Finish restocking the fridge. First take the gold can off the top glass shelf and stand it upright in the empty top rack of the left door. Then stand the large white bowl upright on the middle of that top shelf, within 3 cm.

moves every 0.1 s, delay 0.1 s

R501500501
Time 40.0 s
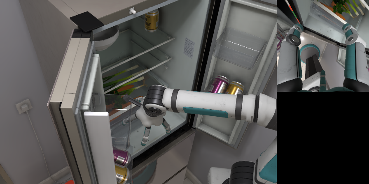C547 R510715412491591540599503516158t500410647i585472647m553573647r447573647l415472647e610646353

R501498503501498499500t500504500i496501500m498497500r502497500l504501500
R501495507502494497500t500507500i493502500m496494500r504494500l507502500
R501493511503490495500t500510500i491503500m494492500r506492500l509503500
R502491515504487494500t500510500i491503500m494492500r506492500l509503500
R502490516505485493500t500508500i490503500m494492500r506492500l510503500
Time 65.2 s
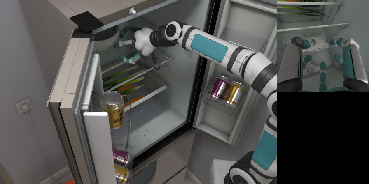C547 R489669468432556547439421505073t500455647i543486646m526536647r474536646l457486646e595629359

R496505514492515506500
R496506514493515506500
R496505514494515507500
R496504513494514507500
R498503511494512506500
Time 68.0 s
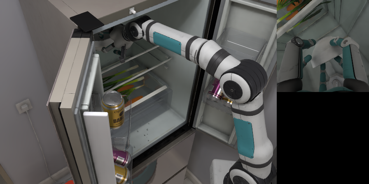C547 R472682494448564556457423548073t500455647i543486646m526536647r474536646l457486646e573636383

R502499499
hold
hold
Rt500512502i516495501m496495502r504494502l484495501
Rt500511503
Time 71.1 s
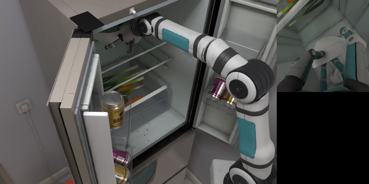C547 R483677502451560563463420547015t500498643i578475648m510519643r489520643l422474648e577635382

R507507504500501499500
R504506501499500499500
R503503499
hold
hold
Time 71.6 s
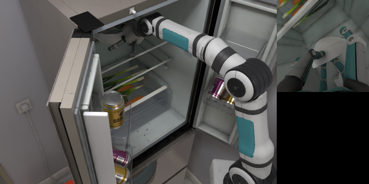C547 R485681503453563561461423550015t500498643i578475648m510519643r489519643l422474648e577635383

hold
hold
hold
R501498498
R501499498
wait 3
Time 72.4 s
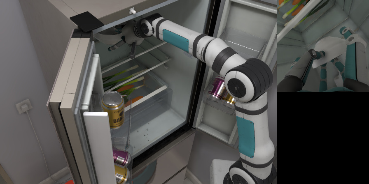C547 R485682503453563562462422550015t500498643i578475648m510519643r489519643l422474648e577635383

Rt500491500i505498499m504506499r496506499l495499499
hold
Rt500490500l495499499
R501501499499500499500t500490499i504499499m504505498r496505498l496499499
R501502499t500489500m508508502r492508502
Rt500485503m510510504r490511504
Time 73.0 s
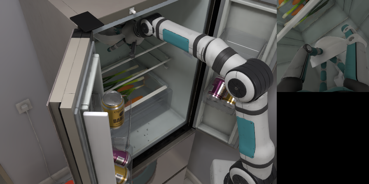C547 R485681503453563562461423550034t500485642i584473647m515526641r484526641l416473647e576635383

Rt500481504r493507504
Rt500481503r496504502
Ri501500500m502502501r498501501
hold
Rm501500501r499500501
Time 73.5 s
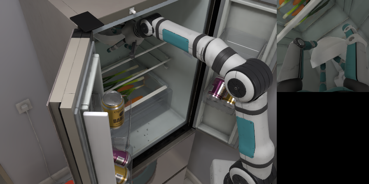C547 R485682502453563561461423550067t500460646i585472646m524535646r476534646l415472647e576635383

hold
R502497498t500485500i480506502m508510500r492510500l519506502
R507490492503500502500t500482500i474508501m510513500r490513500l526508501
R514483484505500504500t500483500i477507499m510513500r491513500l523507499
R522481473504500504500
R528483465502500502500
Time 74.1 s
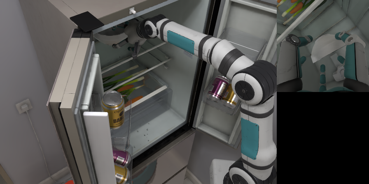C547 R490676496450558565465419546103t500440647i559481647m535548647r465548647l441481647e583632375

R529488463
R527494466r499501500
R522497472498500499500
R517498480498500498500
R509499490
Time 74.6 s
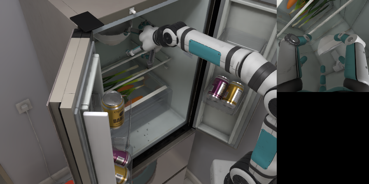C547 R503672479451559564464419546106t500439647i558481647m536549647r464549647l442481647e596629358

R503500497
hold
hold
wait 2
R501500501
R500500501
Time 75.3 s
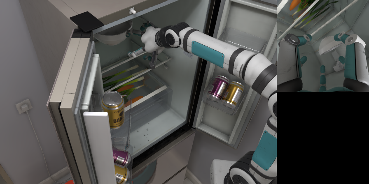C547 R504672478451559564464419547106t500439647i558481647m536549647r464549647l442481647e596629358

hold
hold
hold
hold
hold
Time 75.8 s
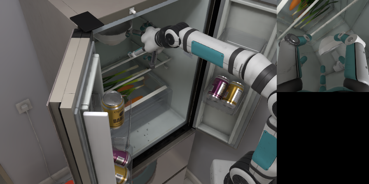C547 R503672478451559564464419547106t500439647i558481647m536549647r464549647l442481647e596629358

hold
hold
hold
hold
hold
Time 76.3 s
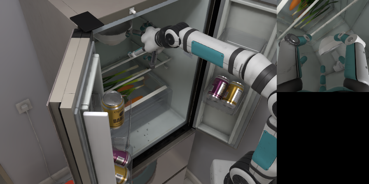C547 R503672478451559564464419547106t500439647i558481647m536549647r464549647l442481647e596629358

done
